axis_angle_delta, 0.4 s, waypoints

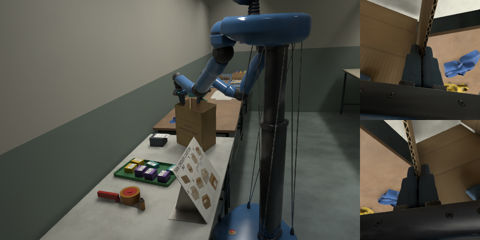R 581 -104 325, 26 10 -96, 0 99 10, 7. L 665 -7 323, 9 -25 -96, 99 15 5, 7. Base. Camera -860 1414 850, 71 -64 -30, -68 -73 -7

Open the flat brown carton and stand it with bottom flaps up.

right position: -0.4 -0.2 -2.2; rotation: -0.39 0.90 0.19 2.2; gripper: 4.5
left position: 0.5 -0.4 -2.3; rotation: 0.12 -0.11 -0.99 8.4; gripper: 4.5
base: -0.1 0.0 0.0
